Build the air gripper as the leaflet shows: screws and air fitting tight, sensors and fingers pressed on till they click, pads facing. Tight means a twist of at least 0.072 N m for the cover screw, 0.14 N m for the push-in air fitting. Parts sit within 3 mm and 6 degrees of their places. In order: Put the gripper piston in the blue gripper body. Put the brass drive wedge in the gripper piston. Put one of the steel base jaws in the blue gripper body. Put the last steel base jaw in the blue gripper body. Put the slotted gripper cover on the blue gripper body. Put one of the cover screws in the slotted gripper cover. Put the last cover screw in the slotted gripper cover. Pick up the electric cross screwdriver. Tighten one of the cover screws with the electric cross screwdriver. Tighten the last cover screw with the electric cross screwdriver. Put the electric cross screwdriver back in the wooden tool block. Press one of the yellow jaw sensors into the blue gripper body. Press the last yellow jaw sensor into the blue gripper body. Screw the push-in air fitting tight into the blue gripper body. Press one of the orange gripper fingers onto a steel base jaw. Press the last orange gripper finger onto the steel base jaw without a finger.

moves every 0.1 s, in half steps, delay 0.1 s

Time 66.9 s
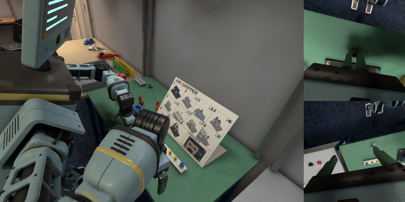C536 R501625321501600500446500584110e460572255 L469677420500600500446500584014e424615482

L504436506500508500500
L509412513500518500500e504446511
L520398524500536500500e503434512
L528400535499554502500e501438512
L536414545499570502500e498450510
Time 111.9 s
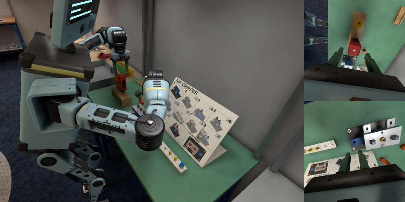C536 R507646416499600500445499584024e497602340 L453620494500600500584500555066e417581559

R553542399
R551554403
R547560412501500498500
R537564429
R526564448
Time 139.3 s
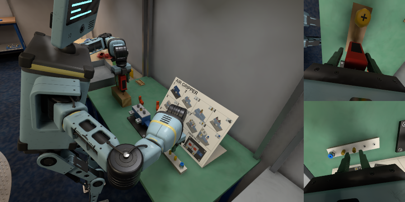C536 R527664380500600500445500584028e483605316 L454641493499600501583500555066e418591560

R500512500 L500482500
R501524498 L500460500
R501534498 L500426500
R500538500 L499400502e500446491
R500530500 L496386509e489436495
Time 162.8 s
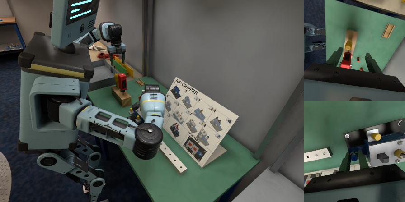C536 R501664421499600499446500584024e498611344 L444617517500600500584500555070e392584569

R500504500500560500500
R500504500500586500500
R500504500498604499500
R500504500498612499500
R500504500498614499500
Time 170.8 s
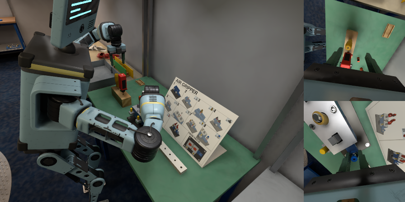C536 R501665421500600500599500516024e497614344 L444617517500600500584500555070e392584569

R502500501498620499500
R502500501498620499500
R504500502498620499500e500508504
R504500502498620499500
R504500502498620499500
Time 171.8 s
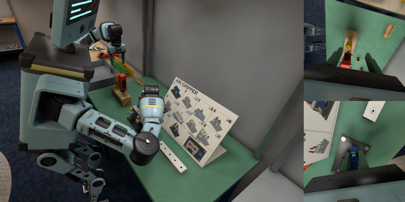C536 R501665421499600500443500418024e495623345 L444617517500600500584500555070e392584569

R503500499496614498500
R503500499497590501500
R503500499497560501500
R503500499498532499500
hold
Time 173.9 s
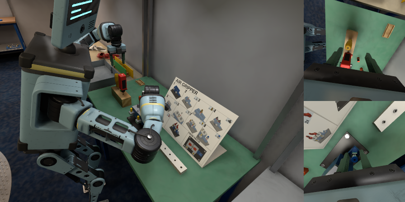C536 R501665421500600500509500400032e497617344 L444617517500600500584500555070e392584569

R500500500502380501500
R500498500502378501500
R500500500502378501500e502482496
R500500500502380501500
R502498501502380501500
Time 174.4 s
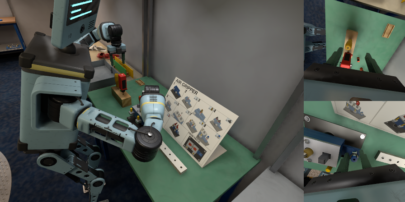C536 R501664421500600499597500476032e497613344 L444617517500600500584500555070e392584569

R500502500502380501500
R500500500504380502500
R498500499502380501500
R500498500502380501500e504482500
R500498500502380501500
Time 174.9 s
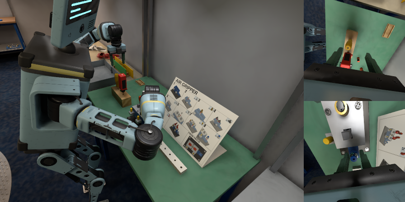C536 R501665421499600500564501576032e498610344 L444617517500600500584500555070e392584569

R501500498502380501500
R500500500502380501500
R500500500502380501500
R500500500502380501500
R500500500502380501500e502488501
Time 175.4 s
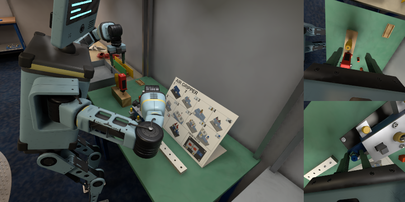C536 R501664421499600500470500595032e498608344 L444617517500600500584500555070e392584569

R500500500502380501500
R500500500502394501500
R500500500502424501500
R500500500500456500485
R500500500500482500500
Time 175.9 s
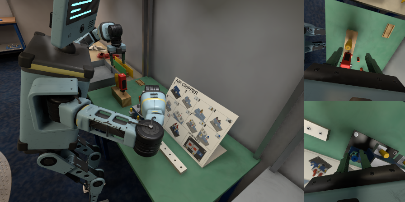C536 R501664421499600500403499525031e498606344 L444617517500600500584500555070e392584569

hold
hold
R502500501500516500500
R502500501500544500500
R502500501498576499490
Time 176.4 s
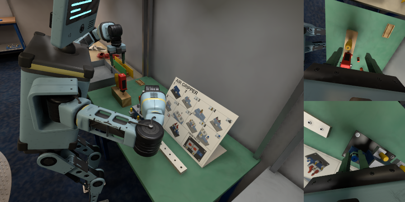C536 R501664421499600499403499525024e498607344 L444617517500600500584500555070e392584569

R502500501498602499500e500500500
R502500501498616499500
R502500501498620499500
R502500501496620498500
R502500501496620498500
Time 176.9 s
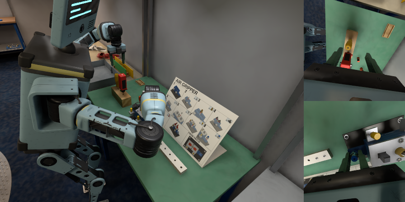C536 R501664421499600500461499592024e498608344 L444617517500600500584500555070e392584569

R502500501498622499500
R502500501498622499500
R502500501496620498500e500504500
R502500501496620498500
R502500501498622499500
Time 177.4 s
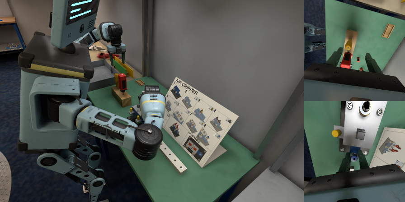C536 R501665421499600500565500576024e498611344 L444617516500600500584500555070e392584569

R502500501498622499500
R502500501498620499500
R502500501498620499500e499506502
R502500501498622499500
R502500501497622501500
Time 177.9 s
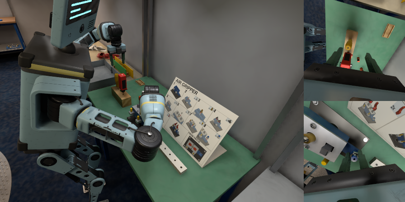C536 R501665421500600500597500474024e497613344 L444617517500600500584500555070e392584569

R502500501498620499500
R502500501498620499500
R502500501498620499500
R502500501496620498500e500508504
R502500501496622498500
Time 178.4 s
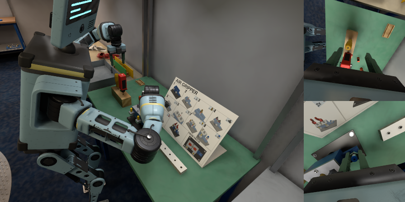C536 R501665421499600500519500402024e496617344 L444617517500600500584500555070e392584569

R502500501498622499500
R502500501498620499500
R502500501497620501500
R502500501497604501500
R502500501498576499500e499504502
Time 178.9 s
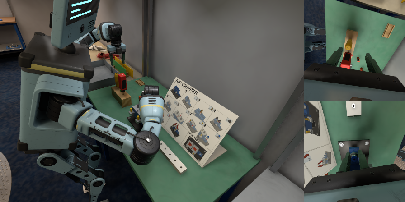C536 R501665421500600500420500440024e495621345 L444617517500600500584500555070e392584569

R502500501498546499500
hold
R502500501500504500500
hold
hold
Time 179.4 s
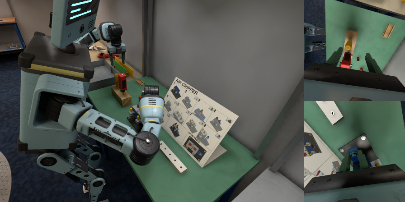C536 R501665421500600500403500475024e495622345 L444617517500600500584500555070e392584569

R502500501500498500514
R502500501500498500508
hold
hold
R500500500500486500500
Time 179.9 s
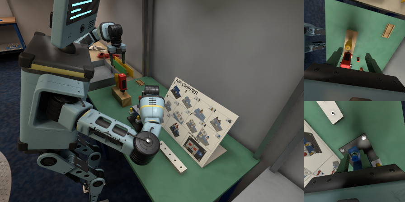C536 R502665421500600500403500475032e495622345 L444617517500600500584500555070e392584569

R500500500500458500500
R500500500500428500500
R500500500502406501500
R500500500502394501500
R500500500502388501500
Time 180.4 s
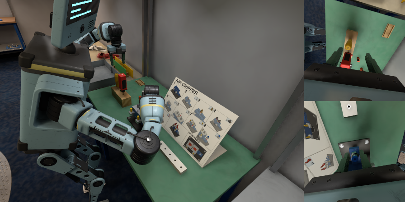C536 R502665422500600500433500426032e496620345 L444617517500600500584500555070e392584569

R498500499502386501500e505480498
R500498500502388501500
R500498500502388501500
R500500500502388501500
R500500500502388501500
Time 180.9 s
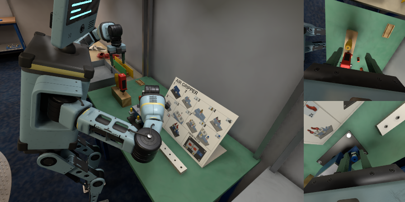C536 R501664421499600500521500402032e496616344 L444617517500600500584500555070e392584569

R500500500503388499500
R500500500503388499500e503484497
R500500500502388501500
R500498500502388501500
R500500500502388501500
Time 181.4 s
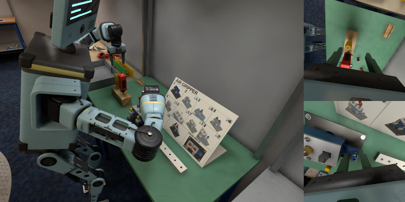C536 R501664422500600500595500469032e497613344 L444617517500600500584500555070e392584569

R500500500502402501500
R500500500500428500500
R501500498500458500485
R500500500500482500500
hold
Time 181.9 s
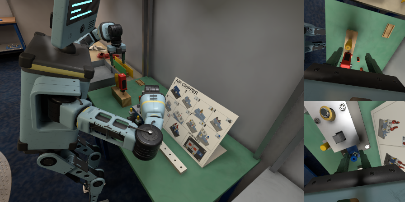C536 R501664421499600500590501543026e498612344 L444617517500600500584500555070e392584569

hold
R502500501500516500500
R502500501500542500500
R502500501501572498490e498500499
R502500501498596499500
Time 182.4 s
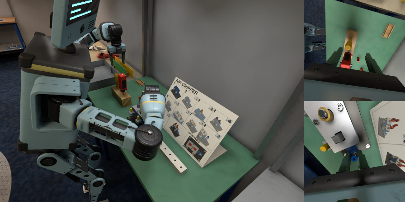C536 R501664421499600500595501532024e497612344 L444617517500600500584500555070e392584569

R502500501498608499500
R502500501498612499500
R502500501498614499500
R502500501498614499500
R502500501498614499500e499506502
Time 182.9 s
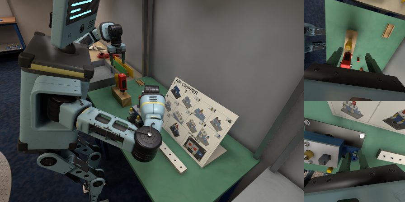C536 R501665421499600500580501440024e497615344 L444617517500600500584500555070e392584569

R502500501496614498500
R502500501496612498500
R502500501498612499500
R502500501498614499500
R502500501498614499500
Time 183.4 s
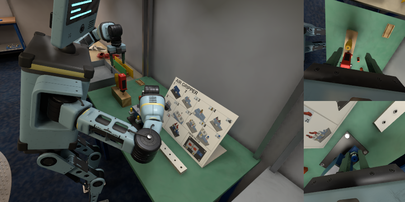C536 R501665421499600500489500401024e496618344 L444617517500600500584500555070e392584569

R500500500498614499500
R499500502498614499500e498508504
R499500502498598499500
R501500503500572500500
R501500503500544500500
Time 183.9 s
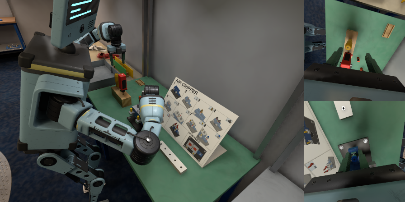C536 R501665421500600499410500456025e495621345 L444617517500600500584500555070e392584569

R502500501500520500500
hold
hold
R502500501500500500515
R502500501500500500509
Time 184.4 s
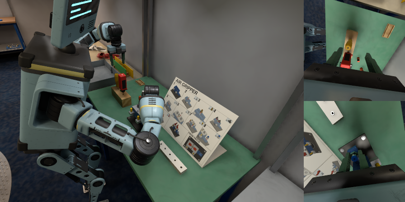C536 R501665421499600500403499474024e495621345 L444617517500600500584500555070e392584569

hold
hold
hold
hold
R500484500
R499462502
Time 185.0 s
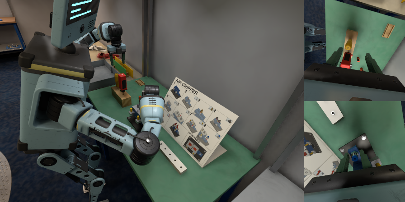C536 R501665421499600500403499475033e495621345 L444617517500600500584500555070e392584569

R498432510500496500500
R495414526500492500503e526436530
R486418560500480500500e534412560
R479438589500468500503e531414587
R474460609500462500500e521442608
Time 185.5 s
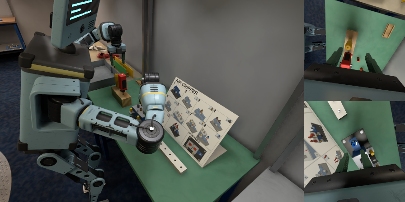C536 R500647428500600500405500467036e500609352 L444617516500600500584500555070e392584569

R473474617500460500500e509470619
R472490619500458500500e498488620
R472500619502458501504
R472510619503460499500
R473522617503460499500
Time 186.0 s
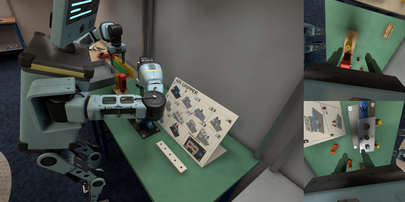C536 R493641459499600499424499435042e502600383 L444617517500600500583500555070e392584569

R475538612503460499500
R477552604503464499500
R482564578501472498500
R489566552501482498506
R496556527503490499500
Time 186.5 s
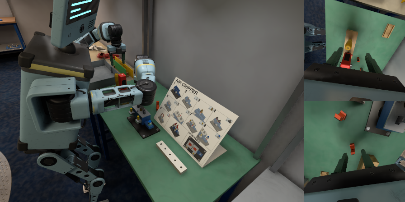C536 R486652487500600499450499413042e493603410 L444617517500600500584500555070e392584569

R499536511502496501496
R500518500
hold
hold
hold
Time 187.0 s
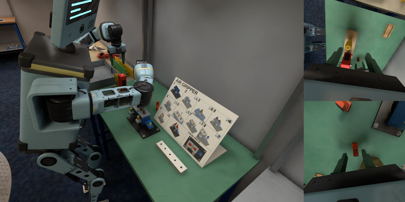C536 R485660490500600499454499411044e491607413 L444617517500600500584500555070e392584569

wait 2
R502512496500506500500
R502526492500512500500
R501544494500510500500
R499556497
R498560499
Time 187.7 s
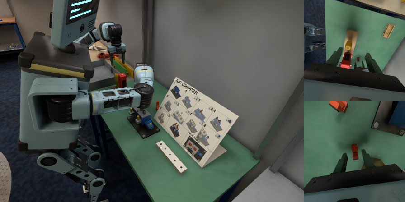C536 R486666489500600500449500414044e491610412 L444617517500600500584500555070e392584569

R500554500
R500540500
R500524500
R500512500
hold
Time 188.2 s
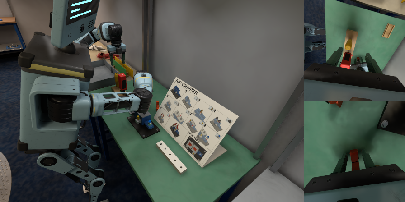C536 R486678489500600500449500414044e489616412 L444617517500600500584500555070e392584569

hold
R500500500500500500460
R500500500500500500460
R500500500500500500462
hold
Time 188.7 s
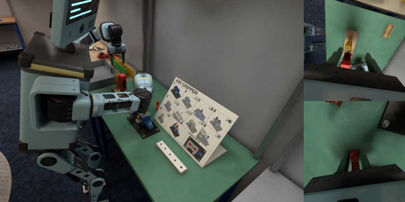C536 R486678489500600500449500414024e489617412 L444617517500600500584500555070e392584569

hold
hold
R501484498
R501464498500496500500
R501436489500478500500
R498414479500458500500
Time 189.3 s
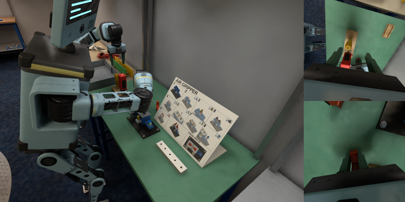C536 R486675489500600500450500414022e490615412 L444617517500600500584500555070e392584569

R500414467500438500500
R499428460500424500500
R498442457499416502500
R498452457499414502500
R497460454500414500500
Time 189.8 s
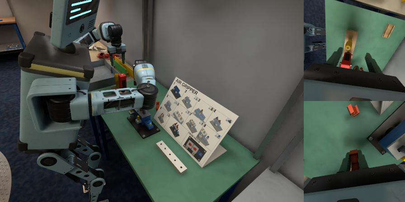C536 R485655480500600500506500400022e496604403 L444617517500600500584500555070e392584569

R497466454502416501500
R498472457500416500500
R498476457499414502500
R498480457499414502500
R499482455500416500500
